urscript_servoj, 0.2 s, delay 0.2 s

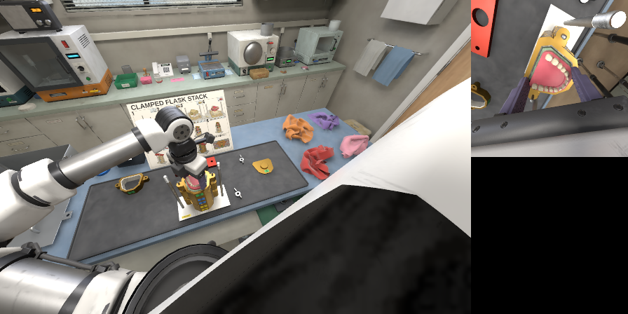R joints -53 100 76 136 73 92 -18, 549 -90 172, 0 0 -100, -92 -40 0, 68. Torso joints 671. Base. Camera 235 -44 610, 55 -37 -75, -56 -83 0
servoj([-0.9326, 1.7433, 1.3308, 2.3726, 1.2813, 1.6116, -0.3078])
rq_move(98)
set_torso([0.671])
set_base([0.000, 0.000, 0.0000])

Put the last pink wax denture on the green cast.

servoj([-0.9327, 1.7439, 1.3295, 2.3724, 1.2801, 1.6121, -0.3077])
rq_move(67)
